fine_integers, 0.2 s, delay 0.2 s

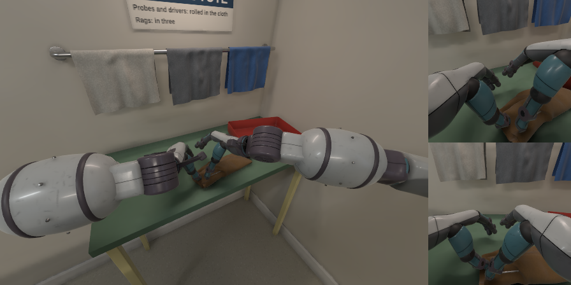R 723 -125 63, 21 57 -79, 97 -3 24, 119, tips 22 -14 152, 30 128 154, 5 130 155. L 728 -84 35, 28 -44 -86, -96 -14 -24, 84, tips 21 -6 153, 30 -110 154, 6 -111 154. Base. Head -17 33. Camera 266 -26 438, 80 -25 -54, -29 -96 0
72330,-12462,6325,-19042,-19976,-8603,11900,2154,-1354,15192,3017,12817,15409,543,13042,15470,72848,-8367,3539,21331,-19670,7843,8446,2146,-570,15338,3011,-11033,15445,593,-11081,15429,0,0,0,-2970,5757

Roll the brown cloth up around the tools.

72449,-12439,5312,-19044,-19970,-8597,11900,2193,-1388,15175,3014,12955,15380,553,13052,15396,72865,-8495,3336,21344,-19690,7891,8559,2042,-456,15237,3008,-11055,15444,597,-11102,15431,-3,-19,0,-2971,5753
